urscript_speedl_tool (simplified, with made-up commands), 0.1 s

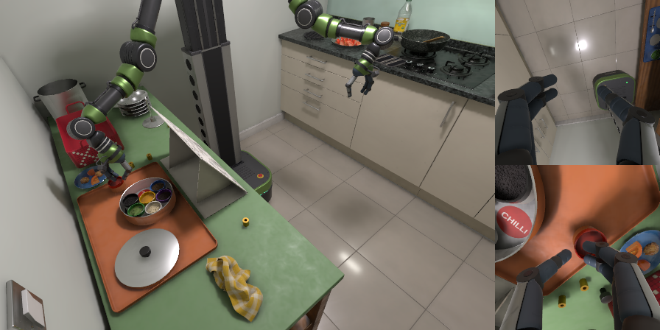R -555 699 735, -14 99 0, -99 -14 -1, 17, tips 0 -18 145, 12 16 147, -12 16 146. L 473 600 1125, 0 100 0, -95 0 -32, 60, tips 0 39 145, 12 -38 147, -12 -38 147. Base. Camera 1627, -4 67 74, 100 6 0

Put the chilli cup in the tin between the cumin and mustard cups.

right: speedl(in_tool([-0.001, -0.012, 0.060, 0.00, 0.00, 0.00]), a=5)
right: rq_move(231)
right: set_thumb([0.000, 0.045, -0.003])
right: set_index([0.000, -0.047, -0.005])
right: set_middle([0.000, -0.037, -0.004])
left: speedl(in_tool([0.000, 0.000, 0.000, 0.00, 0.00, 0.00]), a=5)
left: rq_move(134)
left: set_thumb([0.000, 0.000, 0.000])
left: set_index([0.000, 0.000, 0.000])
left: set_middle([0.000, 0.000, 0.000])
set_base([0.000, 0.000, 0.00])
